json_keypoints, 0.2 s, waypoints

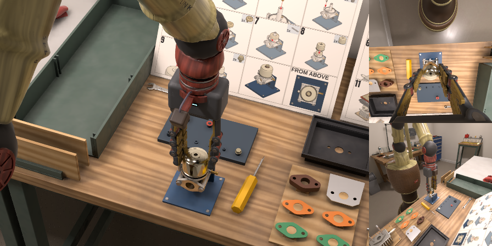R 546 -176 107, 0 -1 -100, 10 99 -1, 47. Base. Camera -183 -324 947, 68 16 -71, 25 -97 2
{"arm": {"points": [546.3, -174.6, 227.2, 543.0, -209.0, 107.5, 549.8, -142.0, 107.0]}, "base": [0.0, 0.0, 0.000]}

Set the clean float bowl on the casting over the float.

{"arm": {"points": [546.5, -174.4, 224.2, 543.7, -206.0, 104.4, 549.9, -144.5, 104.0]}, "base": [-0.1, -0.1, 0.000]}
